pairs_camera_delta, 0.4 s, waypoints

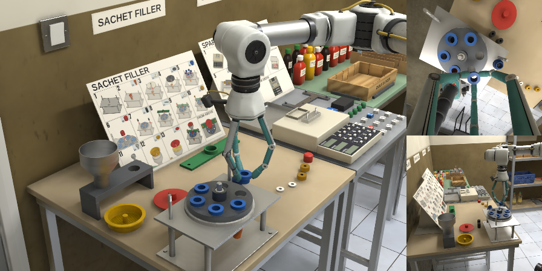R 91 84 1183, 1 90 44, 65 -35 68, 26, tips 0 -19 199, 15 10 199, -19 10 199. Base. Camera 776, -1 -90 -44

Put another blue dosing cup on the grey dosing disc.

position x=-7 y=+22 z=+1 rotation rx=-0.1 ry=-0.2 rz=+0.1 grip=-15 thumb thumb_x=+0 thumb_y=+14 thumb_z=-4 index index_x=-19 index_y=-9 index_z=-7 middle middle_x=+21 middle_y=-10 middle_z=-8
